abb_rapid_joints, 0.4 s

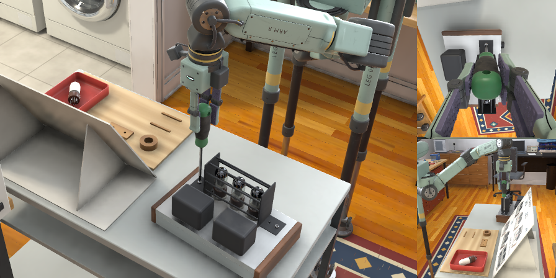R joints -40 119 75 83 62 106 50, 725 -76 231, 0 0 -100, -98 20 0, 31. Torso joints 607. Base. Camera 1632 356 1037, -69 -32 -65, -45 89 4
MoveAbsJ [-39.5,119.1,75.2,82.9,61.9,106.3,50.1], vmax, fine, tool0;
g_MoveTo 31.1;
Set_torso [607.3];
Set_base [0.0,0.0,0.0];

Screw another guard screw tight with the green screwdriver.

MoveAbsJ [-39.4,119.6,76.0,82.1,61.1,105.9,-4.0], vmax, fine, tool0;
g_MoveTo 19.4;
Set_base [0.0,0.2,0.0];
